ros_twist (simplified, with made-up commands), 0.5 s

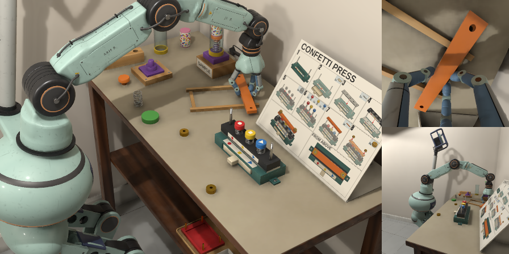R 626 -26 804, -1 1 -100, 91 -40 -1, 29, tips 0 -31 146, 12 11 144, -14 12 143. Camera -411 -1371 1895, 42 69 -59, 86 -52 0

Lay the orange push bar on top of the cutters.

twist: {linear: {x: -0.031, y: -0.024, z: 0.097}, angular: {x: 0.00, y: 0.00, z: 0.03}}
gripper: {position: 0.014}
thumb: {thumb_x: 0.000, thumb_y: -0.002, thumb_z: 0.002}
index: {index_x: 0.002, index_y: 0.003, index_z: 0.004}
middle: {middle_x: -0.003, middle_y: 0.004, middle_z: 0.003}
